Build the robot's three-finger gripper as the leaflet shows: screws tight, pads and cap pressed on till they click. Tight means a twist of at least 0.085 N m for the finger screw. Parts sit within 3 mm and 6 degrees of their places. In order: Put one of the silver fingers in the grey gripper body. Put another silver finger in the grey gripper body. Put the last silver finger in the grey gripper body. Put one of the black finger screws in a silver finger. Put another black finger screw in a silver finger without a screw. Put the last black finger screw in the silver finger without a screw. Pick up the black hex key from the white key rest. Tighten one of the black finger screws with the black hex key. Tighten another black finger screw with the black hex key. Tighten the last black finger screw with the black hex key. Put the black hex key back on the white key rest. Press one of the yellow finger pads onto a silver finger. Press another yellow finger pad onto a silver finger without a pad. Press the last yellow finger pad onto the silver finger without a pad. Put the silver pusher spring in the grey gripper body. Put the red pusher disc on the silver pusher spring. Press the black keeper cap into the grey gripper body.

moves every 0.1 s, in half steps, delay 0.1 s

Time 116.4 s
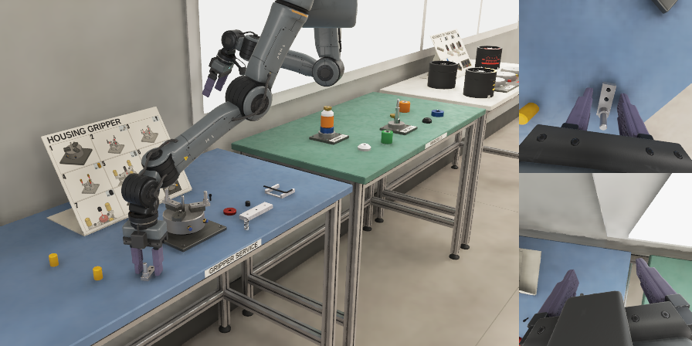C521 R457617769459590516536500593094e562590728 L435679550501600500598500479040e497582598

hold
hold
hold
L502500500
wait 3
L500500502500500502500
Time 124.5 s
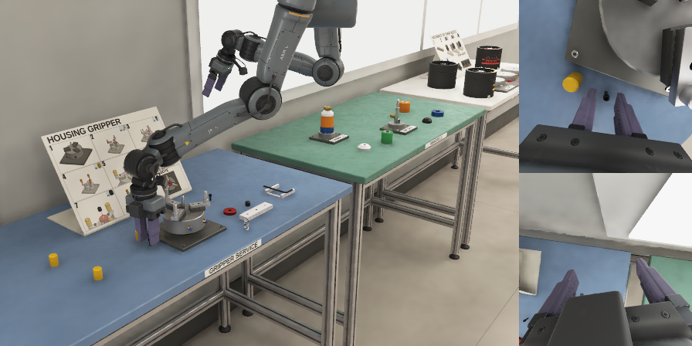C521 R457617769459590516536500593094e562590728 L428677585500600500587500450030e504586614

hold
hold
hold
L500496500
L502478501
L505458503500502500500
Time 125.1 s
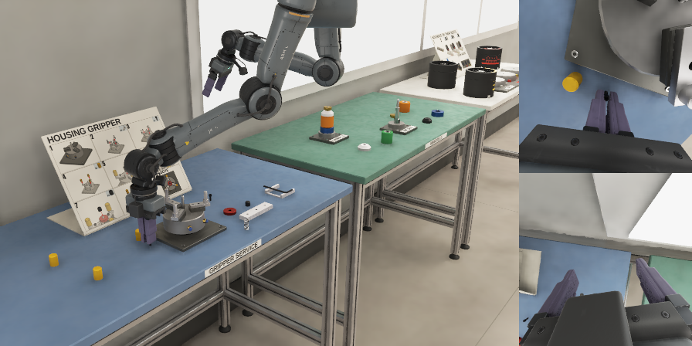C521 R457617769459590516536500593094e562590728 L428677585500600500587500450008e504586614

L513440509500514500500
L518428514500526500500
L526424520500532498500
L531424525501534498500
L539432532501534498500
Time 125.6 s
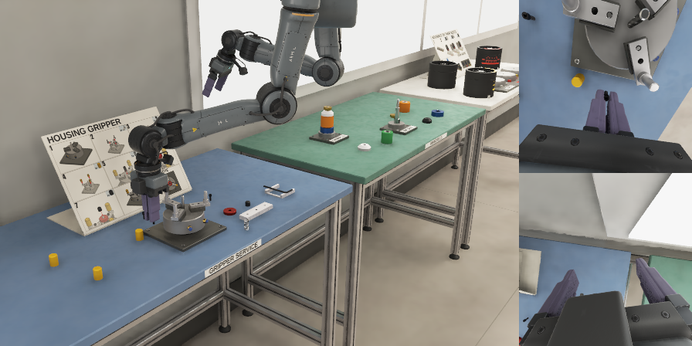C521 R457617769459590516536500593094e561590728 L431662588500600499580500440008e516589612

L547440540502536500500
L557458546502536500500
L564474550500534498500
L567492554500534498500
L564510552500534500500
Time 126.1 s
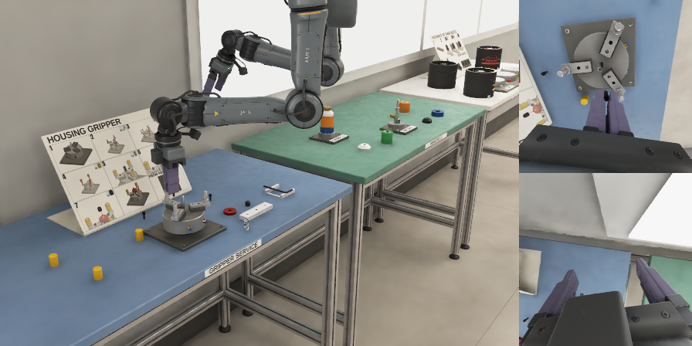C521 R457617769459590516536500593094e561590728 L446645599500600499553499415008e534591605

L552530545502526500500
L539540532502514500500
L520538516500506500500
L508530506
L500516502
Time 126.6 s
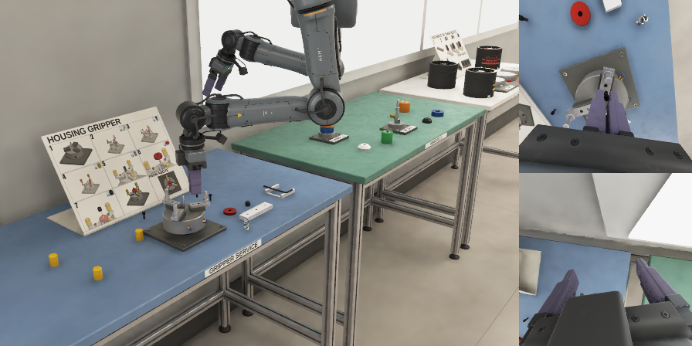C521 R457617769459590516536500593094e562590728 L458653609500600500535500406008e547590608

hold
hold
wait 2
L501502498
L501506498
L500510500
